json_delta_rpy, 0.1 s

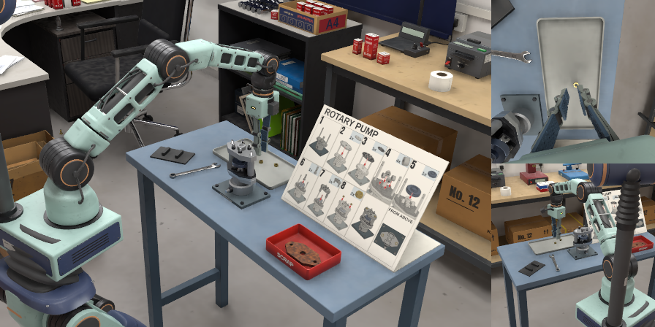R 644 -156 66, -1 1 -100, 100 -1 -1, 23. Base. Camera -782 -1147 981, 70 52 -49, 60 -80 2

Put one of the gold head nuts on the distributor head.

{"arm": {"position": {"x": 2.3, "y": 0.9, "z": -3.7}}}
